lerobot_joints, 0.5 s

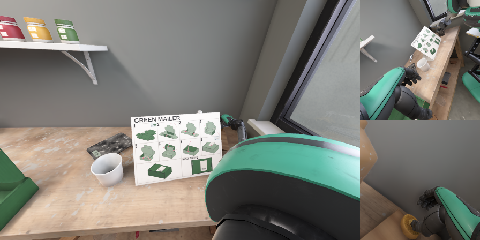R joints 21 46 60 39 64 -34 -65, 370 -867 50, 44 -36 -82, 64 -51 57, 39, tips 15 21 124, 21 75 125, 4 76 125, -12 76 121, -27 77 110. L joints 84 56 -49 72 119 -104 -55, 478 299 332, -7 -14 -99, -10 99 -14, 76, tips 15 -1 125, 21 -92 126, 4 -92 125, -13 -93 122, -28 -94 108. Torso joints 323. Base. Head -48 28. Camera 85 -67 524, 57 -65 -50, -74 -67 4
{"right_j1.pos": 20.8, "right_j2.pos": 45.9, "right_j3.pos": 59.5, "right_j4.pos": 39.5, "right_j5.pos": 64.0, "right_j6.pos": -34.1, "right_j7.pos": -65.3, "right_grip.pos": 41, "right_thumb_x.pos": 14.6, "right_thumb_y.pos": 21.3, "right_thumb_z.pos": 124.2, "right_index_x.pos": 21.3, "right_index_y.pos": 75.1, "right_index_z.pos": 125.2, "right_middle_x.pos": 4.1, "right_middle_y.pos": 75.9, "right_middle_z.pos": 125.4, "right_ring_x.pos": -12.2, "right_ring_y.pos": 75.6, "right_ring_z.pos": 121.4, "right_little_x.pos": -27.2, "right_little_y.pos": 77.5, "right_little_z.pos": 109.6, "left_j1.pos": 83.9, "left_j2.pos": 56.5, "left_j3.pos": -49.5, "left_j4.pos": 72.4, "left_j5.pos": 119.4, "left_j6.pos": -103.8, "left_j7.pos": -55.1, "left_grip.pos": 79, "left_thumb_x.pos": 15.1, "left_thumb_y.pos": -0.9, "left_thumb_z.pos": 124.7, "left_index_x.pos": 21.1, "left_index_y.pos": -92.1, "left_index_z.pos": 125.6, "left_middle_x.pos": 4.0, "left_middle_y.pos": -92.1, "left_middle_z.pos": 125.2, "left_ring_x.pos": -12.7, "left_ring_y.pos": -92.7, "left_ring_z.pos": 122.0, "left_little_x.pos": -27.6, "left_little_y.pos": -93.6, "left_little_z.pos": 107.6, "t1.pos": 322.8, "forward.pos": 0.0, "left.pos": 0.0, "turn_left.pos": 0.0, "pan.pos": -47.8, "tilt.pos": 28.1}

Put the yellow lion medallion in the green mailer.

{"right_j1.pos": 15.0, "right_j2.pos": 45.7, "right_j3.pos": 57.8, "right_j4.pos": 46.4, "right_j5.pos": 58.1, "right_j6.pos": -41.5, "right_j7.pos": -54.1, "right_grip.pos": 47, "right_thumb_x.pos": 14.9, "right_thumb_y.pos": 15.4, "right_thumb_z.pos": 125.2, "right_index_x.pos": 21.3, "right_index_y.pos": 75.5, "right_index_z.pos": 124.9, "right_middle_x.pos": 4.1, "right_middle_y.pos": 75.9, "right_middle_z.pos": 125.4, "right_ring_x.pos": -12.2, "right_ring_y.pos": 75.5, "right_ring_z.pos": 121.4, "right_little_x.pos": -27.2, "right_little_y.pos": 77.4, "right_little_z.pos": 109.6, "left_j1.pos": 83.9, "left_j2.pos": 56.4, "left_j3.pos": -49.5, "left_j4.pos": 72.3, "left_j5.pos": 119.4, "left_j6.pos": -103.8, "left_j7.pos": -55.1, "left_grip.pos": 79, "left_thumb_x.pos": 15.1, "left_thumb_y.pos": -1.0, "left_thumb_z.pos": 124.8, "left_index_x.pos": 21.1, "left_index_y.pos": -92.2, "left_index_z.pos": 125.6, "left_middle_x.pos": 4.0, "left_middle_y.pos": -92.2, "left_middle_z.pos": 125.2, "left_ring_x.pos": -12.7, "left_ring_y.pos": -92.9, "left_ring_z.pos": 122.0, "left_little_x.pos": -27.7, "left_little_y.pos": -93.1, "left_little_z.pos": 108.1, "t1.pos": 322.7, "forward.pos": 0.1, "left.pos": 0.1, "turn_left.pos": 0.0, "pan.pos": -47.8, "tilt.pos": 28.1}
